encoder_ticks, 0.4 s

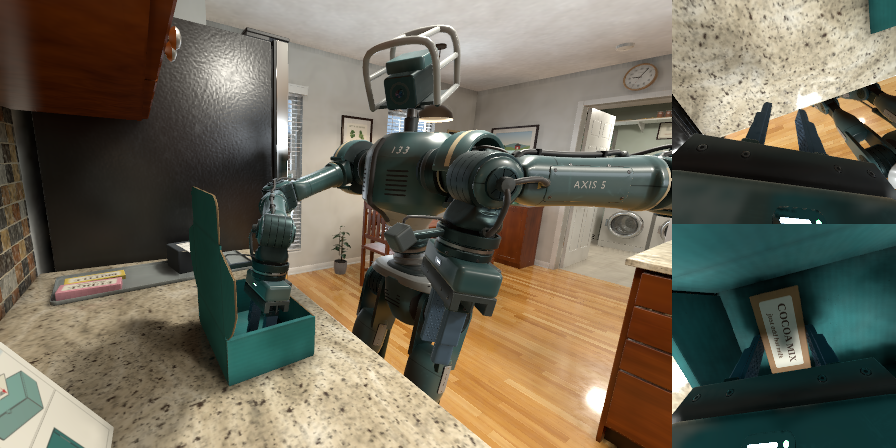R joints 73 -7 -89 62 64 -81 69, 500 104 935, 18 1 -98, 3 -100 0, 58. L joints 61 90 -61 115 93 -82 -7, 370 403 1049, 9 -12 -99, -54 -84 5, 34. Torso joints 483. Base. Camera 672 625 1266, -54 -82 -19, -84 54 3
2881,1969,1038,2757,2778,1124,2838,58,2740,3069,1349,3362,3110,1118,1968,34,483,0,0,2048

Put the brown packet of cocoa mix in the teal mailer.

2880,1969,1038,2757,2778,1125,2838,68,2740,3069,1349,3362,3110,1118,1968,34,483,0,0,2048
